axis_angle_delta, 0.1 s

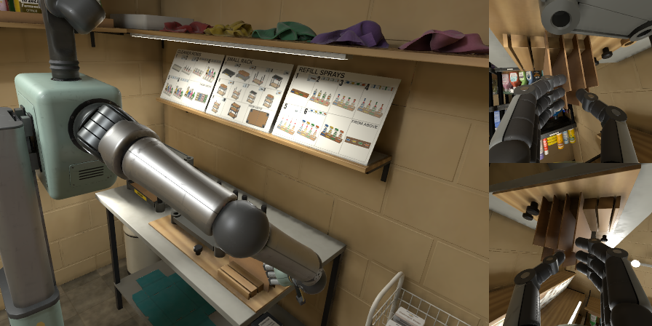R 506 -370 930, 34 78 -52, -94 25 -25, 16, tips 0 -18 145, 23 16 146, 0 16 146, -23 16 146. L 520 -103 925, 43 -73 -53, 90 36 24, 16, tips 0 18 145, 23 -15 146, 0 -16 147, -23 -16 147. Base. Camera -163 -923 1619, 62 69 -37, 76 -65 6

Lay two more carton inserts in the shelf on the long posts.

right position: 0.5 1.3 -1.0; gripper: 1.6; thumb: 0.0 0.0 -0.1; index: 0.0 0.0 0.0; middle: 0.0 0.0 0.0; ring: 0.0 -0.1 0.0
left gripper: 1.7; thumb: 0.0 0.0 0.0; index: 0.0 0.0 0.0; middle: 0.0 0.0 0.0; ring: 0.0 0.1 0.0
base: 0.0 0.0 0.0
